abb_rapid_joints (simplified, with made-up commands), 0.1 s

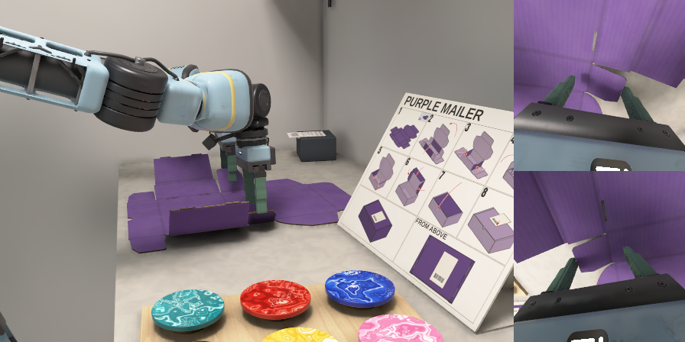R joints 79 6 -78 47 -116 87 -134, 575 -103 53, -1 -11 -99, 9 99 -11, 85. L joints 73 8 -59 45 46 -90 24, 599 167 54, 2 11 -99, 10 99 12, 85. Torso joints 505. Base. Camera 241 -1061 397, 32 91 -26, 94 -34 -4
T_ROB_R: MoveAbsJ [79.3,5.5,-78.2,46.7,-116.3,86.8,-133.8], v10, fine, tool0;
T_ROB_R: g_MoveTo 84.9;
T_ROB_L: MoveAbsJ [73.2,8.5,-58.8,45.4,46.5,-90.5,24.0], v10, fine, tool0;
T_ROB_L: g_MoveTo 85.3;
Set_torso [505.4];
Set_base [0.0,0.0,0.0];

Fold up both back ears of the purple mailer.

T_ROB_R: MoveAbsJ [77.0,11.2,-73.2,53.5,-115.4,85.3,-134.6], v300, fine, tool0;
T_ROB_R: g_MoveTo 98.9;
T_ROB_L: MoveAbsJ [72.1,12.1,-54.6,47.5,51.1,-89.4,20.5], v200, fine, tool0;
T_ROB_L: g_MoveTo 84.5;
Set_torso [504.3];
